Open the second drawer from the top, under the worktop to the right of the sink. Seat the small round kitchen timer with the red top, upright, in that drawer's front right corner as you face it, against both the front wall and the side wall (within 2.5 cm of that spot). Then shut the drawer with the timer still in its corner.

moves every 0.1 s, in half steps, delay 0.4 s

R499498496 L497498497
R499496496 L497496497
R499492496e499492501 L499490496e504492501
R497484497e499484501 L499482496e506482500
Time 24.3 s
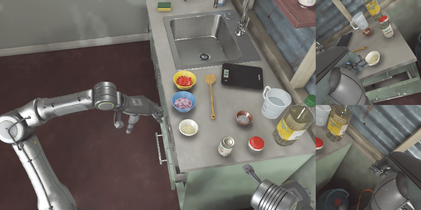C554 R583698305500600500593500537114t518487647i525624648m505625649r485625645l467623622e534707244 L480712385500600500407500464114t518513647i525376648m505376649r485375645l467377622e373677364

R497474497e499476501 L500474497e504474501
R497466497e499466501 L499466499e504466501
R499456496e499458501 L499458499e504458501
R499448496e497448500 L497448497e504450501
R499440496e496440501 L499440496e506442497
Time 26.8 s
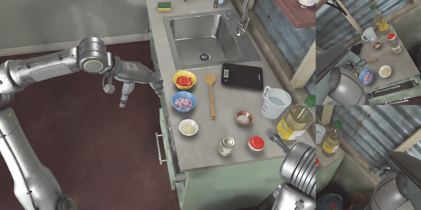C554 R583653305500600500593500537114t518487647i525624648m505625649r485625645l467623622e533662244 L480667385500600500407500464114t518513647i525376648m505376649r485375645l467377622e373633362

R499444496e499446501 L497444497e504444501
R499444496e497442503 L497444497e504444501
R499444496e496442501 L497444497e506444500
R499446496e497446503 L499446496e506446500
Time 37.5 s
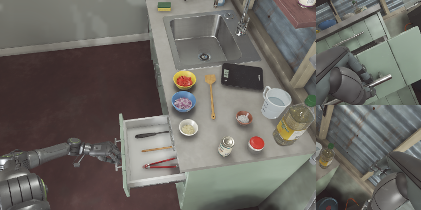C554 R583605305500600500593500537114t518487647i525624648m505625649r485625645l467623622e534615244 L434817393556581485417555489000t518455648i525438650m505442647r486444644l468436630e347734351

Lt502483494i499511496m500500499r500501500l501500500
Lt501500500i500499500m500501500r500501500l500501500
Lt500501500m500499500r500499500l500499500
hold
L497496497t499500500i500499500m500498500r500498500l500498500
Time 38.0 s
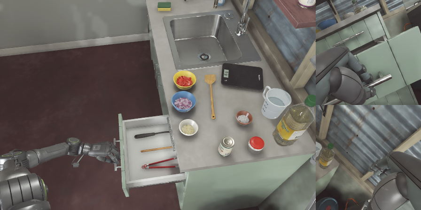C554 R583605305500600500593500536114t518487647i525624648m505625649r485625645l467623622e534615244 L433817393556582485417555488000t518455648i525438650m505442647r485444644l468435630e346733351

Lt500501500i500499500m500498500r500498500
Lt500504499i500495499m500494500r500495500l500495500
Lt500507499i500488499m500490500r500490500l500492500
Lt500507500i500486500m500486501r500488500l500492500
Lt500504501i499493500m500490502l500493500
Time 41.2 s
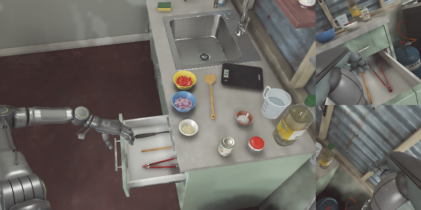C554 R583605305500600500593500537114t518487647i525624648m505625649r485625645l467623622e534615244 L447775398530592476404529493096t518501648i525387650m505387649r485387645l468388628e342691379

L616418508496498499500
L617420510496496499500
L620422510497494500500
L622426511500492500500
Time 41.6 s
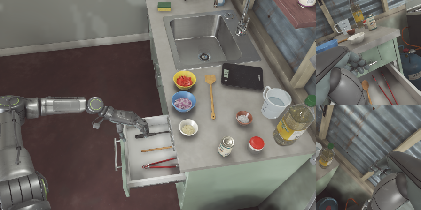C554 R583605305500600500593500536114t518487647i525624648m505625649r485625645l467623622e535615244 L466761401529592472404528493096t518501648i525387650m505387649r485387645l468388628e353689387

L624432511501492501500
L626440510501492501500
L629448507501492504500
L632452504501490504500
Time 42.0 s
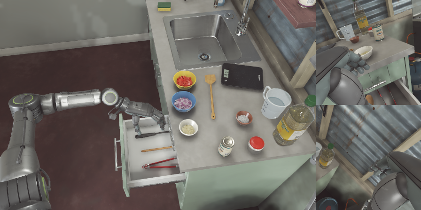C554 R583605305500600500593500536114t518487647i525624648m505625649r485625645l467623622e535615244 L486748402529591470404527491096t518501648i525387650m505387649r485387645l468388628e366694392

L636458500501490507500
L639462497501490507500
L640466493500492508500
L640470490501492510500
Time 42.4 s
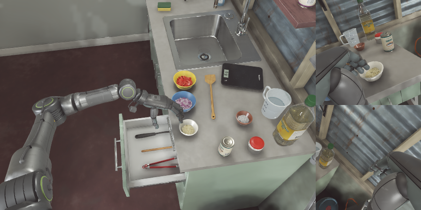C554 R583605305500600500593500536114t518487647i525624648m505625649r485625645l467623622e535615244 L507738405528591471404526487096t518501648i525387650m505387649r485387645l468388628e386704395

L640472487501490510500
L639474483501490510500
L639478480501490510500
L640482479501490510500
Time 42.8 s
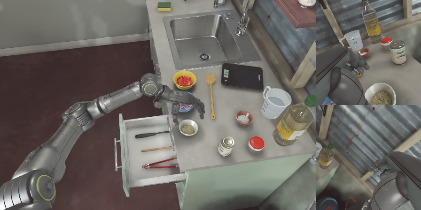C554 R583605305500600500593500536114t518487647i525624648m505625649r485625645l467623622e535615244 L530732405526593472404521482096t518501648i525387650m505387649r485387645l468388628e414713393

L640488473501490513500
L639492466501488513500
L636500455501488513500
L629506445504488513500
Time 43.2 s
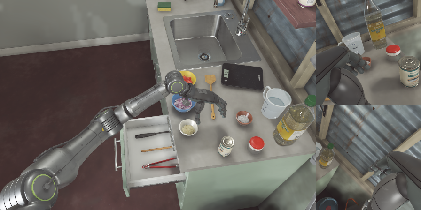C554 R583605305500600500593500536114t518487647i525624648m505625649r485625645l467623622e535615244 L554728403521594473404515476096t518501648i525387650m505387649r485387645l468388628e443714387

L613512438504490513500
L595516436503490511500
L569514445503492508500
L547512459
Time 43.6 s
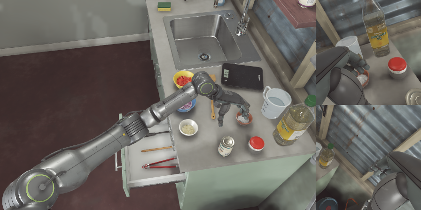C554 R583605305500600500593500536114t518487647i525624648m505625649r485625645l467623622e534615244 L577727399515595473405507470096t518501648i525387650m505387649r485387645l468388628e470708376

L524506476501496501500
hold
hold
hold
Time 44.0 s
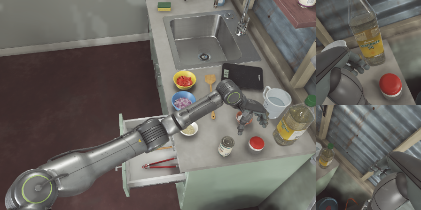C554 R583605305500600500593500536114t518487647i525624648m505625649r485625645l467623622e534615244 L594729389510596475406500465096t518501648i525387650m505387649r485387645l468388628e488700364

hold
hold
hold
L496498496
